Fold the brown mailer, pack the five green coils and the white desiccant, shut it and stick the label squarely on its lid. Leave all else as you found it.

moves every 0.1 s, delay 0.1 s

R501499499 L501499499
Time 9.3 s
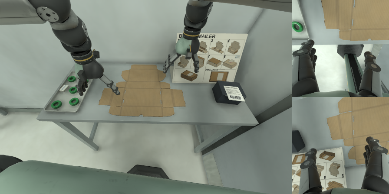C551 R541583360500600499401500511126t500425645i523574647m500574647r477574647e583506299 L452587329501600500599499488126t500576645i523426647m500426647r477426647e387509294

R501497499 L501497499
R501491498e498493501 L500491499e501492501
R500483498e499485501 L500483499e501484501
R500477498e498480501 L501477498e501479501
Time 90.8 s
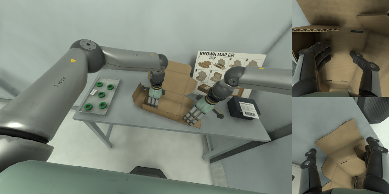C551 R572645337487599505422493438126t500424645i523574647m500574646r477574647e625540285 L516649359502600498538501593049t500534645i523467646m500467647r477467647e455548329

R483501508498514500500
R484501505499510500500r500499500 Lt500505501
R491501502500505500500
Rr500501499
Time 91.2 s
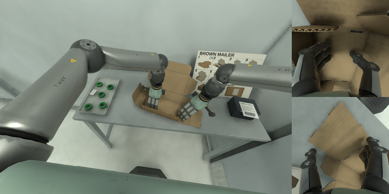C551 R566645339487599505412491453126t500424645i523574647m500574646r477571648e622541289 L516649359502600498538501593049t500534645i523467646m500467647r477467647e455548329

R499500500r500502499
Rr500503499 Lm500498500
Li500500502
Rr500503498
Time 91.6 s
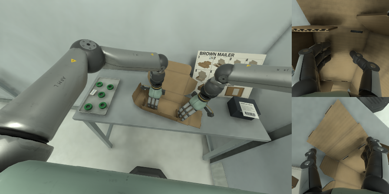C551 R566645339487599506412491453126t500424645i523574647m500574646r477572647e622541288 L516649359502600498538501593049t500534645i523467646m500467647r477467647e455548329

Rr500503498
R498501500 Li500499503
hold
hold
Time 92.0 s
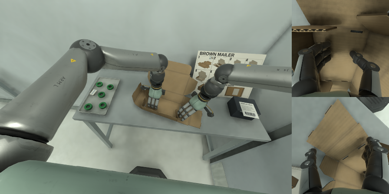C551 R566645339487599506412491453126t500424645i523574647m500574646r477574646e622541289 L516649359503600498538501593050t500534645i523467646m500467646r477467647e454548329

hold
R512499495501491499500r500502500
R524498490502481499500 Lm500498501
R526496496503477499500e512492484
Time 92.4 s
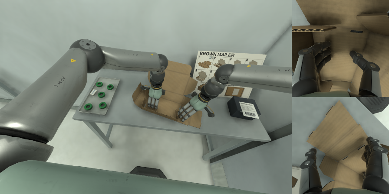C551 R570645337487599506417493445126t500424645i523574647m500574646r477576646e626540284 L516649359503600498538501593050t500534645i523467646m500467646r477467647e455548329

R523494504503476498500r500499501 Lt500506501
R515495510503475498500r500498501
R507498512502475498500 Lt500506502
R501501513503475498500
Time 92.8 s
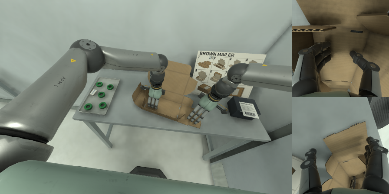C551 R578643339487599506443497418126t500424645i523574647m500574646r477575646e626537283 L516649359503600498538501593050t500534645i523467646m500467646r477467647e454548329

R495502513503475498500r500499500e494505509
R487502510503475498500 Li500499503
R481502507503476499500
R483502497502483499500
